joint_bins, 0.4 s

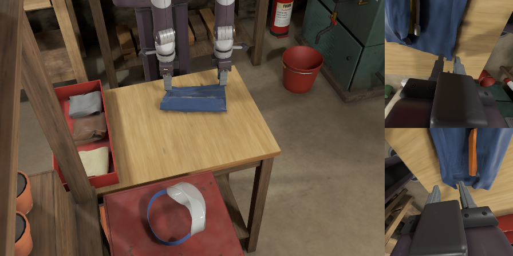R joints -22 66 -4 118 10 1 -67, 369 -66 847, -2 -1 -100, 98 -20 -2, 47. L joints -7 67 -3 117 1 -2 -88, 395 146 837, 1 0 -100, -100 9 -1, 26. Torso joints 812. Base. Camera 1555 -219 1874, -66 14 -74, 23 97 -3

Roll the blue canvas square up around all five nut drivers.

127 140 128 122 139 120 118 127 128 139 127 122 146 125 111 64 128 128 128 128
